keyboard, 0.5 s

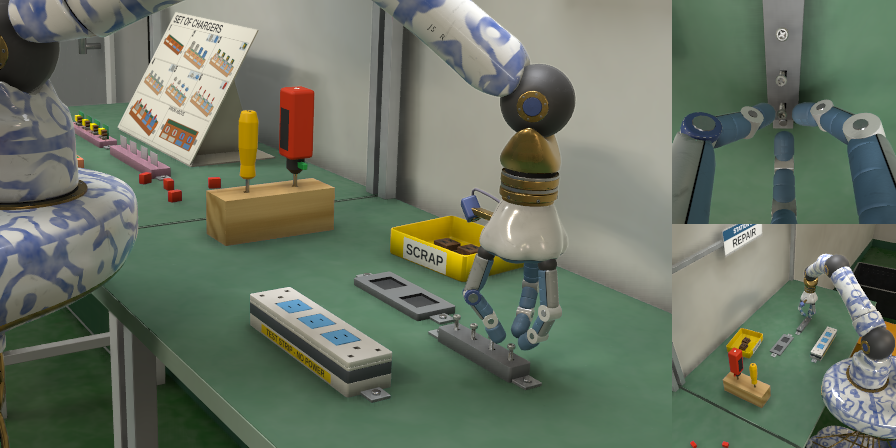R 204 415 1010, -1 100 1, 100 1 3, 18, tips 0 -17 146, 15 8 145, -15 9 146. Base. Camera 467, 1 28 96, 100 -3 0

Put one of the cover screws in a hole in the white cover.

> f9 s1 z2 thumb 0 -3 2 index 4 2 2 middle -3 1 2
